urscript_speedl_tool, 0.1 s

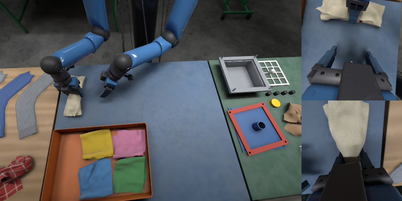R -368 690 316, 1 99 -11, -99 0 -10, 47. L -213 650 342, -55 83 -9, -5 7 100, 91. Base. Camera 704, 5 92 39, 100 -6 0

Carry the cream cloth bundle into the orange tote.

speedl(in_tool([0.000, 0.000, 0.000, 0.00, 0.00, 0.00]), a=5) # right
rq_move(136) # right
speedl(in_tool([0.000, 0.000, 0.000, 0.00, 0.00, 0.00]), a=5) # left
rq_move(7) # left
set_base([0.000, 0.000, 0.00])
